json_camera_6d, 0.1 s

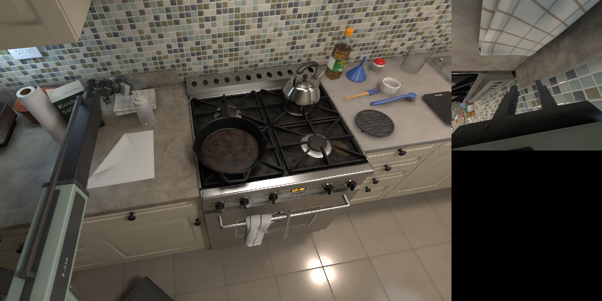R -426 -336 1272, 50 -32 81, -81 -49 31, 39. Camera 1857, -1 -60 -80
{"arm": {"position": [-0.426, -0.336, 1.272], "rotation": [-0.299, 0.812, 0.501, -0.815, -0.491, 0.309], "gripper": 0.039}}

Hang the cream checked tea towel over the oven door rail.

{"arm": {"position": [-0.402, -0.338, 1.268], "rotation": [-0.297, 0.798, 0.524, -0.750, -0.535, 0.388], "gripper": 0.039}}
